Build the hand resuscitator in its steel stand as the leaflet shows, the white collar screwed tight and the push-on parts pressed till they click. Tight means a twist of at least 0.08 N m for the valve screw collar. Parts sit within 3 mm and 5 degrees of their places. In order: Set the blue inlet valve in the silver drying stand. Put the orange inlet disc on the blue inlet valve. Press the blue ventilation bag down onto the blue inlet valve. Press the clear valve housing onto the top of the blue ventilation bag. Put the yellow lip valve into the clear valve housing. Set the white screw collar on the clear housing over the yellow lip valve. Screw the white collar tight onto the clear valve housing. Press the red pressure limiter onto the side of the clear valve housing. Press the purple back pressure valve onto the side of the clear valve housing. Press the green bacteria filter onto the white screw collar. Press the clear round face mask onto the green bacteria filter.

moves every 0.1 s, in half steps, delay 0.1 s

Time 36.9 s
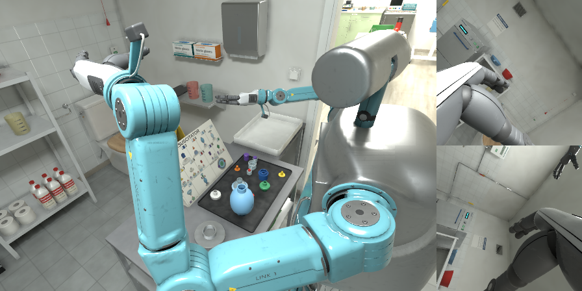C535 R500615490414514549451451428096t515488623i521606624m504606625e625617491 L446533368500491600600496500096t515512623i521394624m504394625e478607297

R566592567376544533500e540594432
R575608560382548533500e537584426
R580622548389550531500e535574422
R583628532397552527500e531564421
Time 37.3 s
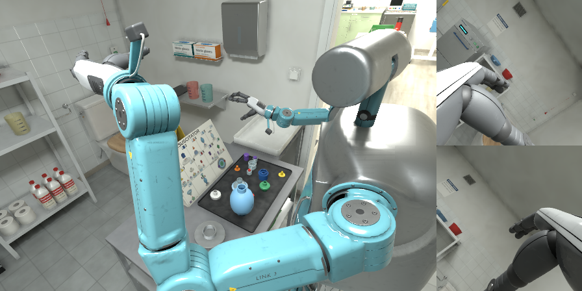C535 R516639505424544547465410526096t515488623i521606624m504606625e635642473 L446533368500490600600496500096t515512623i521394624m504394625e478607297

R585630515407552522500e527554420
R585628499415552519500e523546422
R581622483425550517500e519538426
R575610472434548512500e513532432
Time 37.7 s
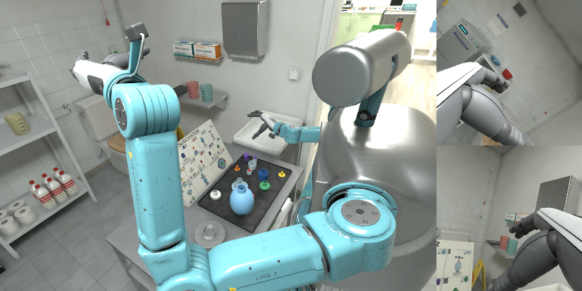C535 R535667507431561538500447585096t515488623i521606624m504606625e641652456 L446533368500490600600496500096t515512623i521394624m504394625e478607297

R567596465442542508500e511524438
R558582460452536506500e509518447
R548568460462532504500e505514454
R537552466469526502500e503510463
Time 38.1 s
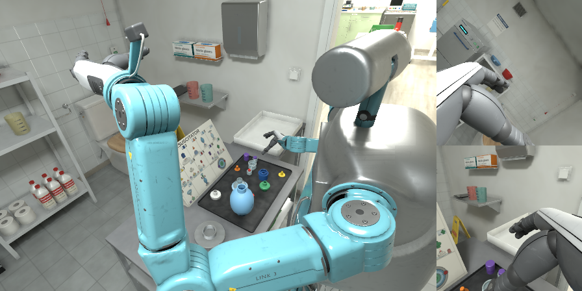C535 R549687498437571531530485594096t515488623i521606624m504606625e643656444 L446533367500490600600496500096t515512623i521394624m504394625e478607297

R528538474477518502500e501506474
R517524483486512501500
R508510491493506499500
hold
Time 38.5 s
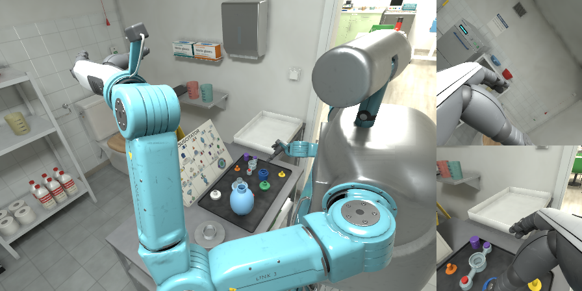C535 R554695493440574528542500591096t515488623i521606624m504606625e643658439 L446533368500490600600496500096t515512623i521394624m504394625e478607297

hold
hold
Lt500501499i500498499
Lt500508497i500491496m500495498
Lt499515492i500485491m500486492
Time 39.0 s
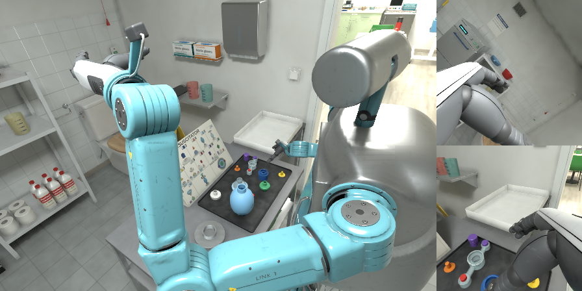C535 R554695493440575528542500591096t515488623i521606624m504606625e643658439 L446533368500490600600496500096t515514622i521393624m504393625e478607297

Lt500520487i500479485m500484489
Lt501517487i500484488m500485489
Lt500509491i500490491m500491492
Lt500504495i500495495m500492493
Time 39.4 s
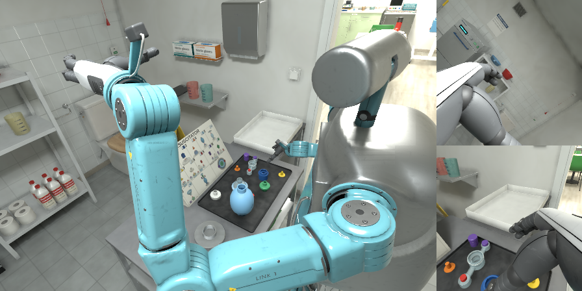C535 R554695493440575528542500591096t515488623i521606624m504606625e643658439 L446533368500490600600496500096t516535608i521372609m504374612e478607297

Lm500495496
Li500499499
Rm500498500
Ri498500500m500481499
Ri496500500m500456485
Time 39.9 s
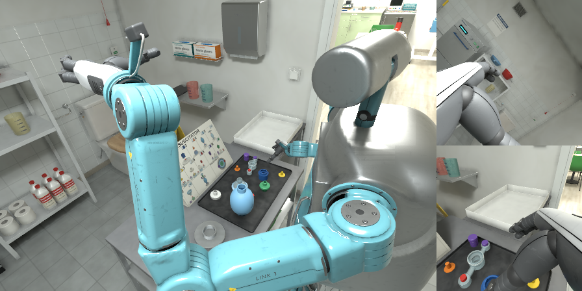C535 R554695493440575528542500591096t515488623i521606624m504604625e643658439 L446533368500490600600496500096t515536606i521370607m504370608e478607297

Ri495500500m501445462
Rm502460457
Ri498500500m502483470
hold
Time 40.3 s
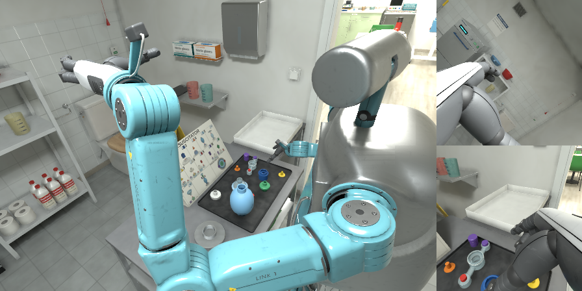C535 R554695493440575528542500591072t515488623i516604624m505545585e643658439 L446533368500490600600496500096t515536606i521370607m504370608e478607297

Rm500499494
Rm500500495 Li500501501m500501501
R499514502 L489510501501498498500t500494506i500506506m500507506
R495536503 L469528502504494498500t500489509i500511509m500511509
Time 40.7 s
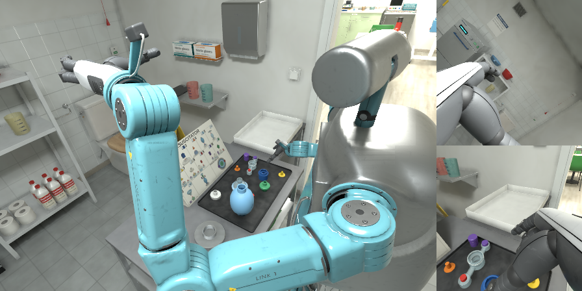C535 R554695493440575528542500591072t515488623i516606624m506543575e643658439 L446533368500490600600496500096t515536607i521371608m504370609e478607297

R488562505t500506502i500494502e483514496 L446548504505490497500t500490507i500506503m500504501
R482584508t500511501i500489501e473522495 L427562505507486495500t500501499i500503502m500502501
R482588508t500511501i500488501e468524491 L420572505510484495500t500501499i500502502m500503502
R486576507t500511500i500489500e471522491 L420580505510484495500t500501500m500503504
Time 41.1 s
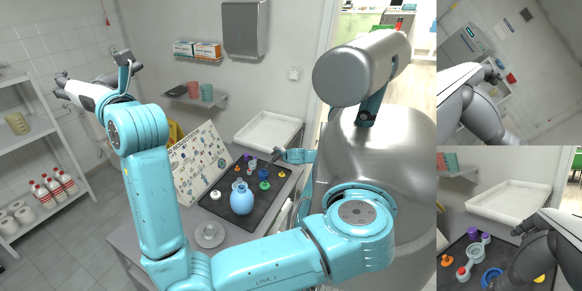C535 R552707494440575528542500591063t515493625i516599626m506543574e639661438 L436542368493487599600494506096t515527614i521379613m504377613e479614297

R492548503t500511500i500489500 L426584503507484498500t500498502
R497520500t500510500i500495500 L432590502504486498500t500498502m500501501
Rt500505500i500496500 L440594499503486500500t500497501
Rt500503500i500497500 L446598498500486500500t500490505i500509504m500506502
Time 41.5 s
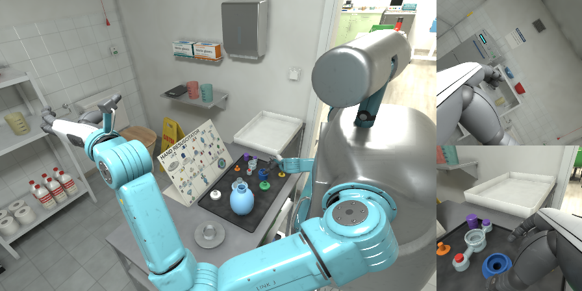C535 R550718495440575528542500591042t515507625i516585626m506543574e635664437 L419560369482482597598491516096t515527614i521381616m504380617e483627299

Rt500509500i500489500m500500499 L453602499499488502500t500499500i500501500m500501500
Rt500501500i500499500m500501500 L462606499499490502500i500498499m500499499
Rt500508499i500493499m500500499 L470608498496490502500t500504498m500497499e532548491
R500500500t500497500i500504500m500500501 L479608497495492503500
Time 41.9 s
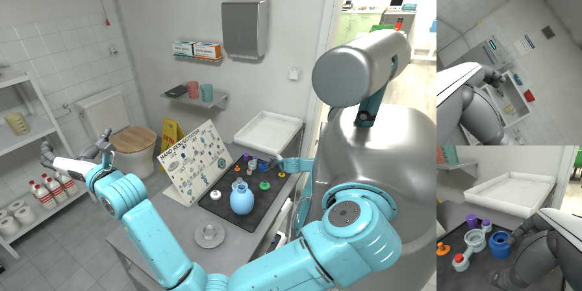C535 R550718495440575528542500591034t515513625i516580626m506544574e635664437 L408585368473482595596493526096t516524616i521382617m504382617e490641298

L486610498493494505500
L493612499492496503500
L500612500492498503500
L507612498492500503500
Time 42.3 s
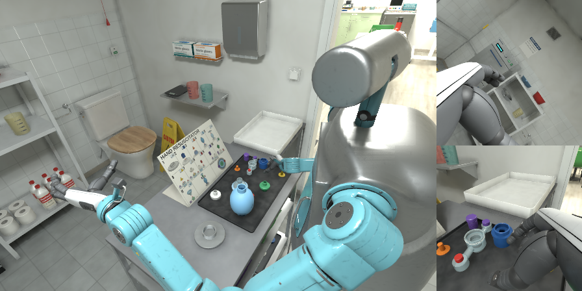C535 R550718495440575528542500591037t515511625i516582626m506544575e635664437 L405608368470487594595497530096t515525615i521381616m504380617e498650296

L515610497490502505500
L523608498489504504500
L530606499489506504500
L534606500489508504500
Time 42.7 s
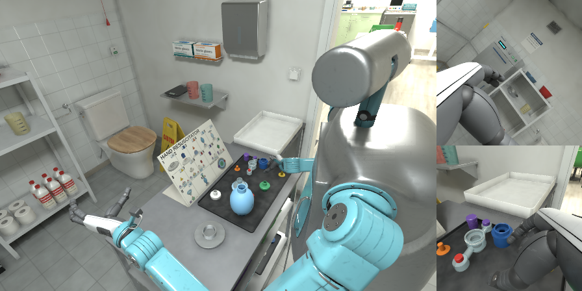C535 R550718495440575528542500591037t515511625i516582626m506544575e635664437 L409632368472493596596502528096t515525615i521381616m504380617e505655290

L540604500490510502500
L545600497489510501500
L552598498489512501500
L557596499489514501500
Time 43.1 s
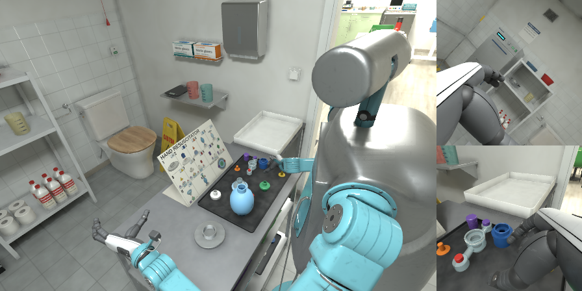C535 R550718495440575528542500591037t515511625i516582626m506544575e635664437 L417652368478499597597506522096t515525615i521381616m504380617e509656285

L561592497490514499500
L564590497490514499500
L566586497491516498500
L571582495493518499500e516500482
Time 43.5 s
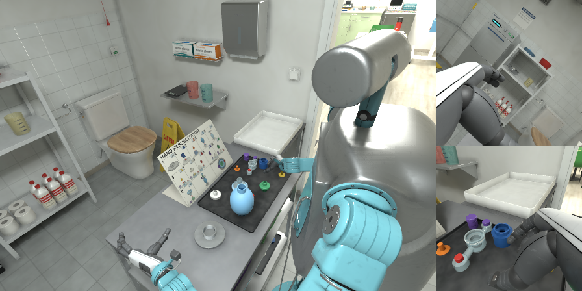C535 R550718495440575528542500591037t515511625i516582626m506544575e635664437 L432675367489507599599507511096t515525615i521381616m504380617e514655277

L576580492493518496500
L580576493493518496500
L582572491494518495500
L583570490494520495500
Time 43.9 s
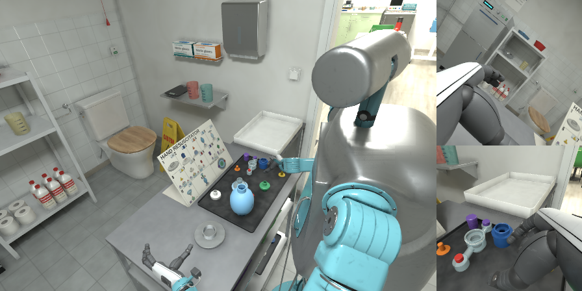C535 R550718495440575528542500591037t515511625i516582626m506544575e635664437 L447690366500512599600506499096t515525615i521381616m504380617e517656274

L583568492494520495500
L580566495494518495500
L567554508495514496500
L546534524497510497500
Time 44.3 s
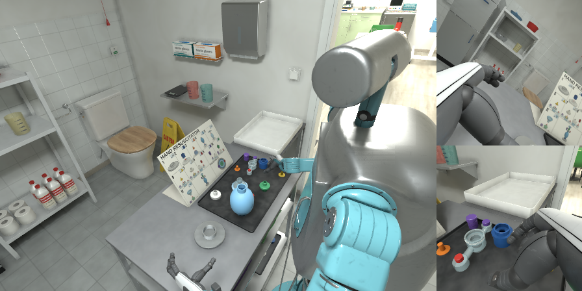C535 R550718495440575528542500591037t515511625i516582626m506544575e635664437 L465705364514516598599501485096t515525615i521381616m504380617e520656273

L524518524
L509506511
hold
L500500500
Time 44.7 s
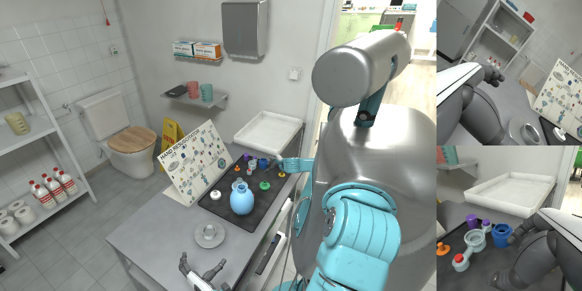C535 R550718495440575528542500591037t515511625i516582626m506544575e635664437 L472710368519517597598500481096t515525615i521381616m504380617e522659275

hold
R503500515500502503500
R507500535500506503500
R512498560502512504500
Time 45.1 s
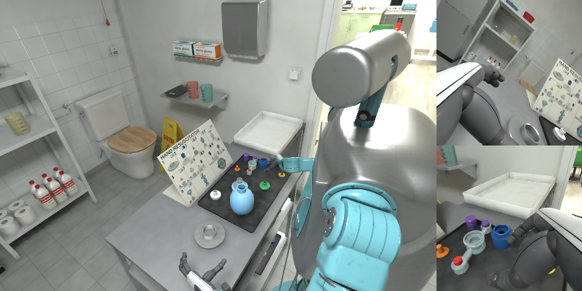C535 R551718499440574530544500590037t515511625i516582626m506544575e634664438 L472710368519517597598500481096t515525615i521381616m504380617e522659275

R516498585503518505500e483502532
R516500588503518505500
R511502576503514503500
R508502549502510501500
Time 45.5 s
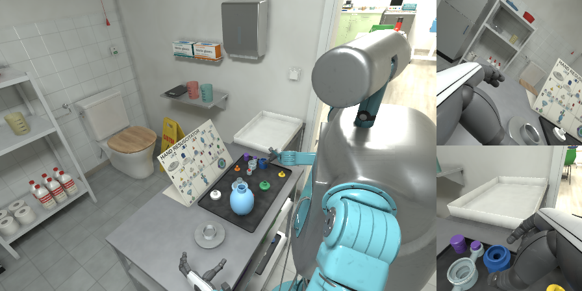C535 R553718515441571537553500585037t515511625i516583626m506544575e631665443 L472710368519517597598500481096t515525615i521381616m504380617e522659275

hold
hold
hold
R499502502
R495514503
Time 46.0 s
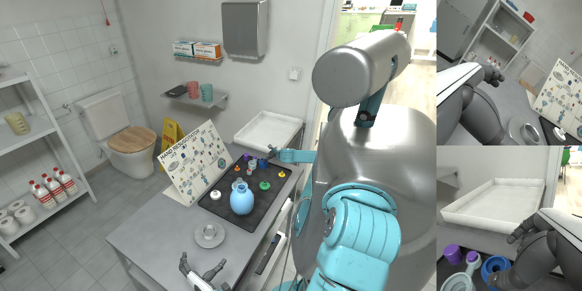C535 R554718519442571539556500583037t515511625i516583626m506544575e629665445 L472710368519517597598500481096t515525615i521381616m504380617e522659275

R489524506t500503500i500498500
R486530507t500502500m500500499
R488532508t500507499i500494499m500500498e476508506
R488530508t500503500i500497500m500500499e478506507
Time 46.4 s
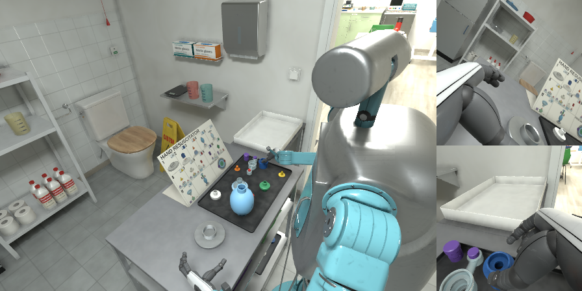C535 R552722520442571539556500583035t515513625i516581626m506544575e625667445 L472710368519517597598500481096t515525615i521381616m504380617e522659275

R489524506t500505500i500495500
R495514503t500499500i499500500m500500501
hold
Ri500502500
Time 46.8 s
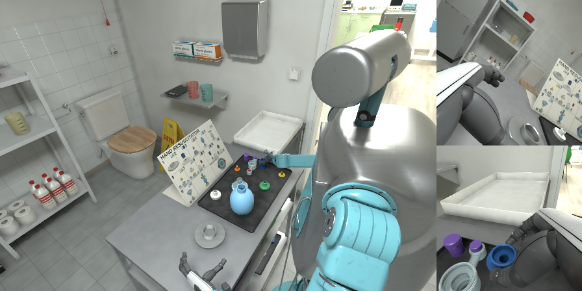C535 R550727522442571539556500583029t515516624i515577625m506544574e621668446 L472710368519517597598500481096t515525615i521381616m504380617e522659275

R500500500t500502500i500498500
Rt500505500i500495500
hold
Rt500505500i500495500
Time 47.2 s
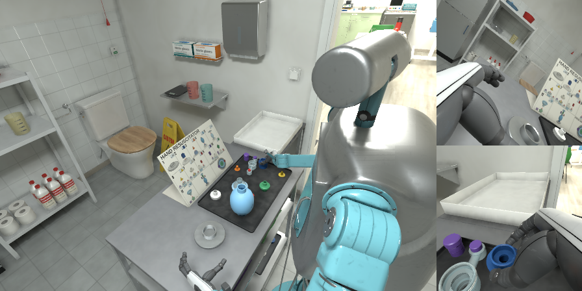C535 R550727522442571539556500583027t516517624i515575625m506544574e621668446 L472710368519517597598500481096t515525615i521381616m504380617e522659275

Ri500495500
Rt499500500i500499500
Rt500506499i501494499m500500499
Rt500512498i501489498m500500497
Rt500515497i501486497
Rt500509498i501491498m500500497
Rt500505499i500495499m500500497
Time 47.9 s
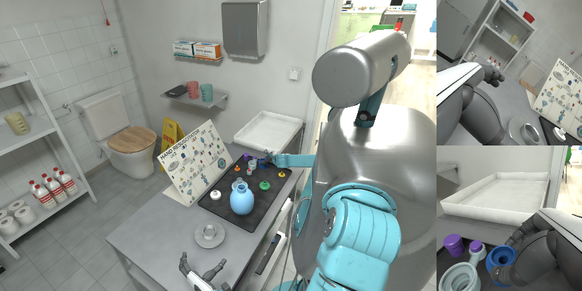C535 R550727521442571539556500583023t516520624i516572625m506544571e621668446 L472710368519517597598500481096t515525615i521381616m504380617e522659275

Rm500500497
Rm500500497
R500498500m500500497
R500476500
R500448500500498500500m500501497
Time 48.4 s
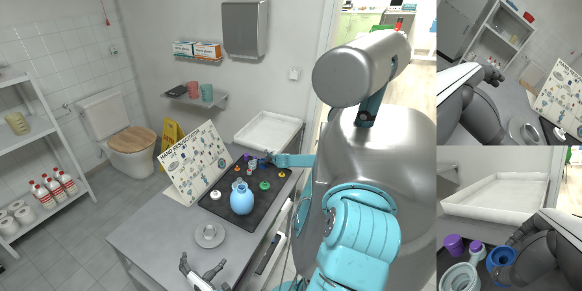C535 R550727521442571539556500583023t516520624i515572625m506544567e621668446 L472710368519517597598500481096t515525615i521381616m504380617e522659275

R491420495500492500500t500507499i501493499e535478517
R482404487500488500500e537474524
R467406474500484500500t500508499e527476524
R453418459500480500500t500509499i501491499e514484523
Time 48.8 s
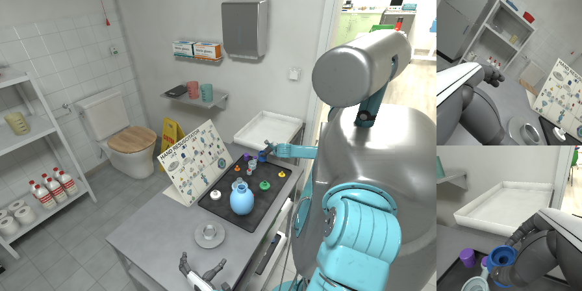C535 R548709519440571536551500586024t516520624i515572625m506545564e628664449 L472710368519517597598500481096t515525615i521381616m504380617e522659275

R437434448500476500500t500511498i501489498m500500499e500492521
R428452440500472500500t500512498i501488497e487498518
R423464436500470503500t500513498i501486497e478502516
R420472434500470503500t501515497i502485496e473506513
